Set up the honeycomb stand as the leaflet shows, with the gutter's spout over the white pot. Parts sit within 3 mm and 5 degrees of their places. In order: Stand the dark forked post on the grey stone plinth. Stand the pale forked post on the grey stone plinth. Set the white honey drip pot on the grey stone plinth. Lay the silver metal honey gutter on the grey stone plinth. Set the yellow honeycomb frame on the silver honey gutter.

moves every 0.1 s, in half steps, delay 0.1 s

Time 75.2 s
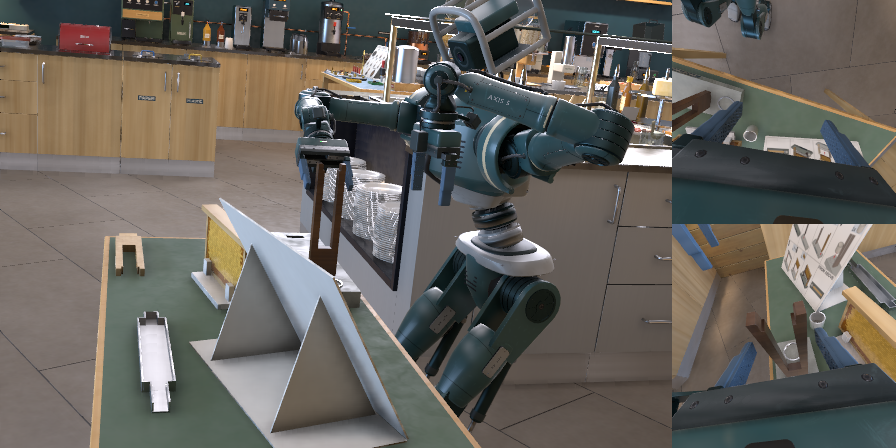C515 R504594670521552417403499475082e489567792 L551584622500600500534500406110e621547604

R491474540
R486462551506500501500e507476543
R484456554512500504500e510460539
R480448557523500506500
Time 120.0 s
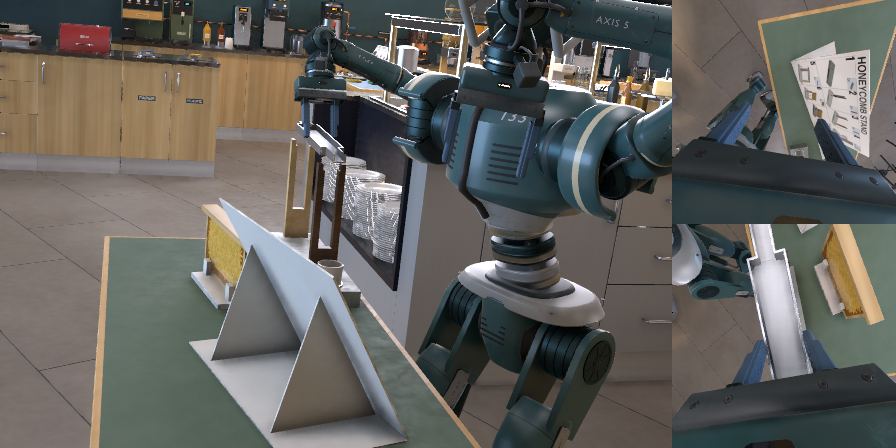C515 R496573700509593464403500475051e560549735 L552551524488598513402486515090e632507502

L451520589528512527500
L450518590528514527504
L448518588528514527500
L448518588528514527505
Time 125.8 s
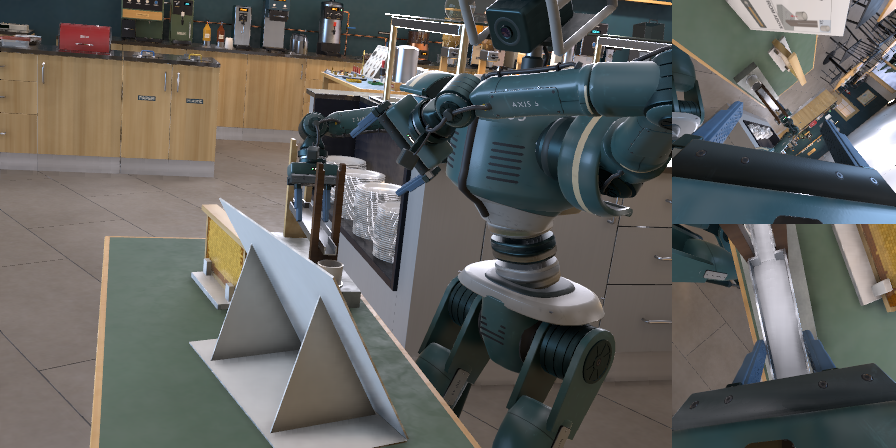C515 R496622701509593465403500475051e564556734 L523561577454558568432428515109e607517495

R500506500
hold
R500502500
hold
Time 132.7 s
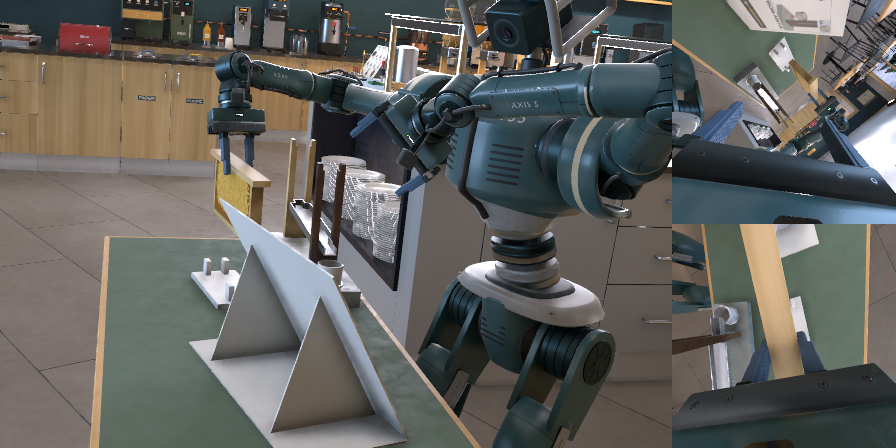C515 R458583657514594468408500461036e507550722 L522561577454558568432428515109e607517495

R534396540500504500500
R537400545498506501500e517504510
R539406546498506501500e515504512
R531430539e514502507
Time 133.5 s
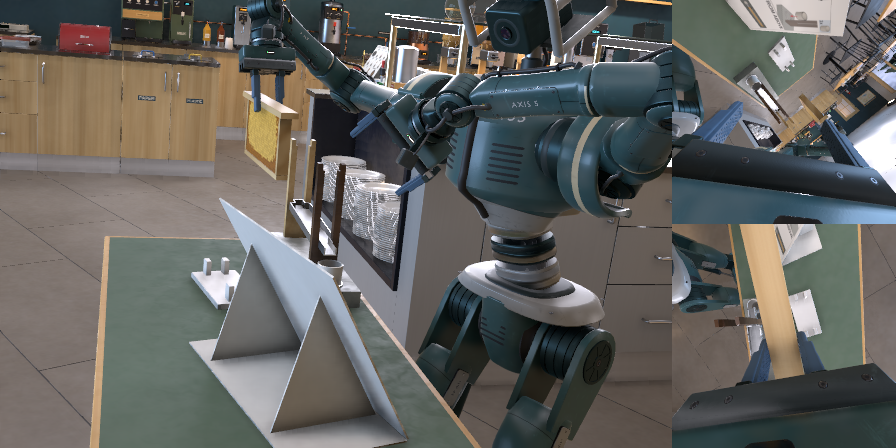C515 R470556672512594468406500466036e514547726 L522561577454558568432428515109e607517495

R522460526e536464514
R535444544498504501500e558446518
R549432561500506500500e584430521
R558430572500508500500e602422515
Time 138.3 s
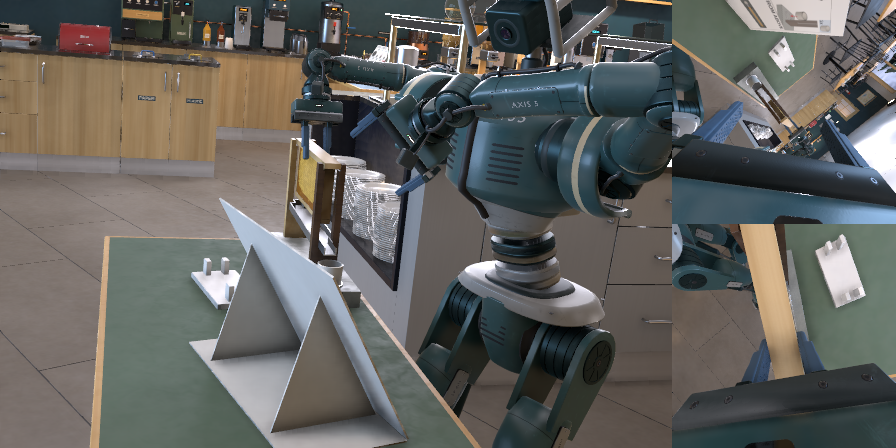C515 R495587704508594466403499475036e565542733 L523561577454558568432428515109e607517495

hold
hold
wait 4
R500504500500500500522
hold
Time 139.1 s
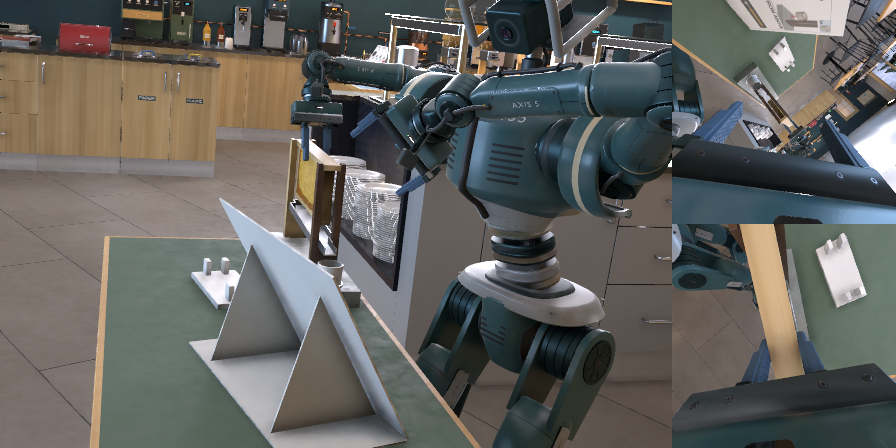C515 R495587704508594467403500475038e565542733 L523561577454558568432428515109e607517495

hold
hold
hold
hold
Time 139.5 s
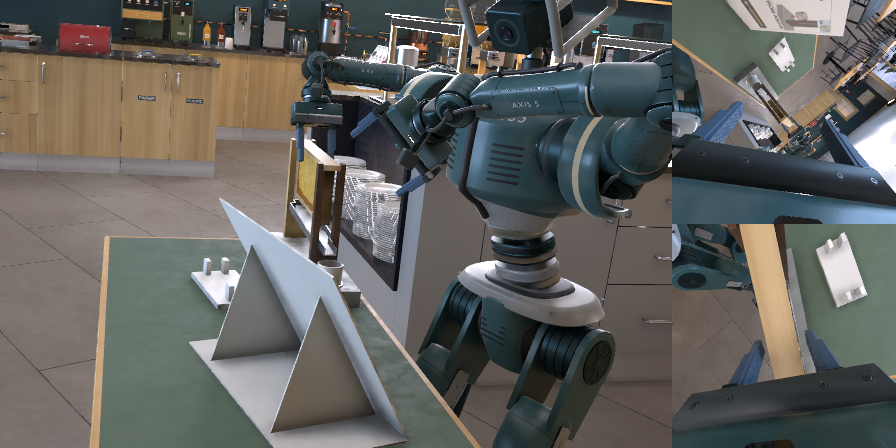C515 R495587704508594467403500475058e565542733 L523561577454558568432428515109e607517495

R500494500
R499486503
R498472508
R497456514
R493442512
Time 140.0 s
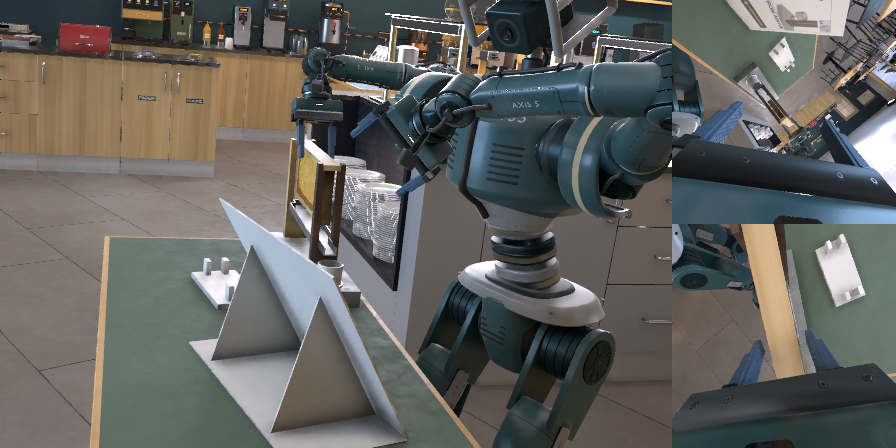C515 R495583705508594467403500475058e564540733 L523561577454558568432428515109e607517495

R486430505
R481422486
R475416464
R471420447
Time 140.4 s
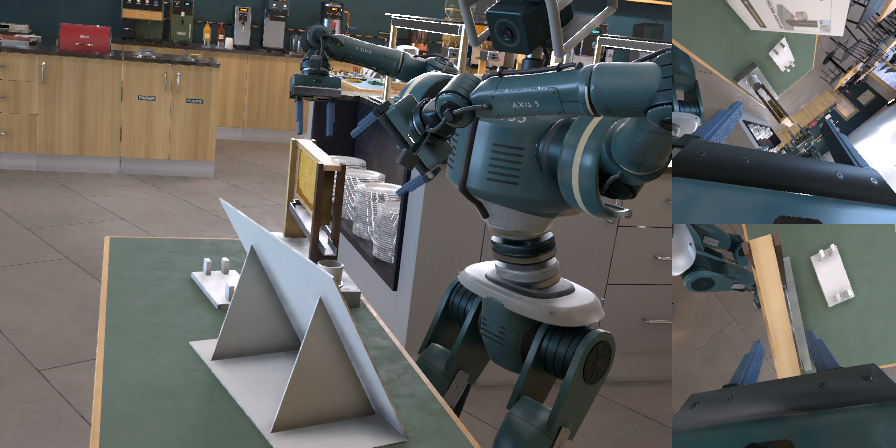C515 R492568704508594466403500475058e558535733 L523561577454558568432428515109e607517495

R470428441e445462494
R474442447e459456489
R483458461e471464489
R492476477
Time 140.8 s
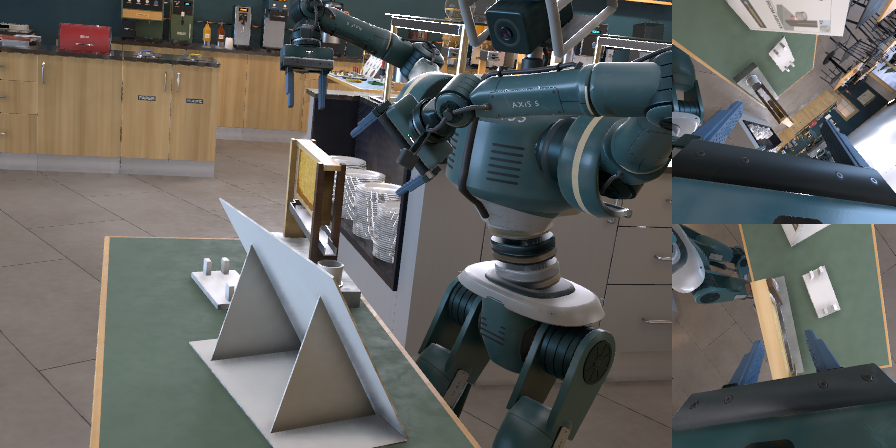C515 R486554693508594467403500475058e549527732 L523561577454558568432428515109e607517495

R496490491
hold
hold
hold
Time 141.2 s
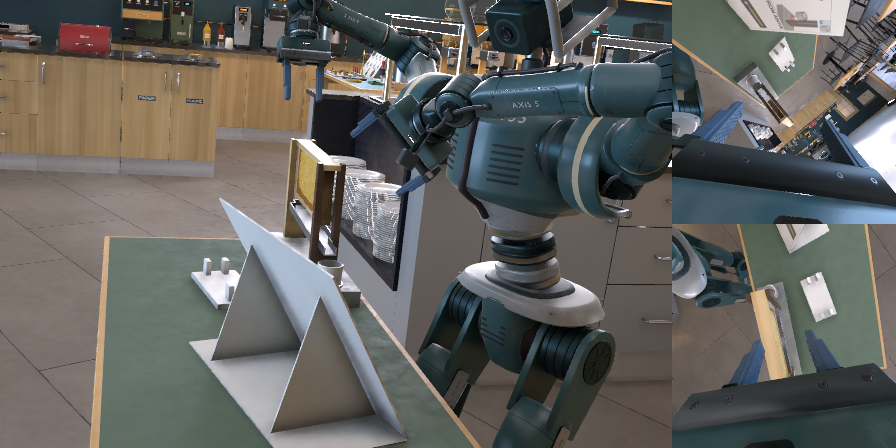C515 R486552691508594466403500475058e548527731 L523561577454558568432428515109e607517495

hold
hold
hold
hold
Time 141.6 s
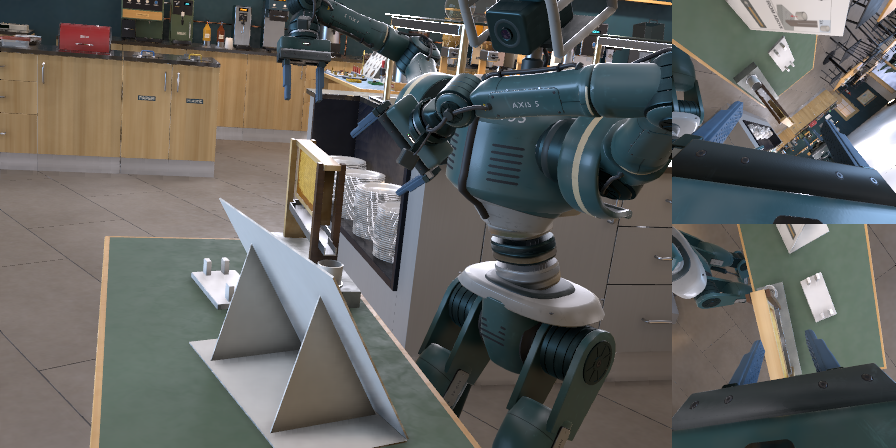C515 R486552691508594466403500475058e548527731 L523561577454558568432428515109e607517495

hold
hold
hold
hold
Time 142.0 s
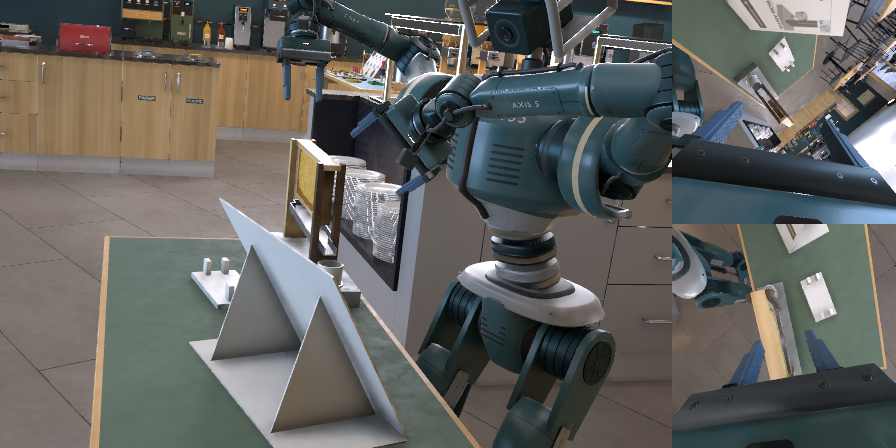C515 R486552691508594466403500475058e548527731 L523561577454558568432428515109e607517495

done
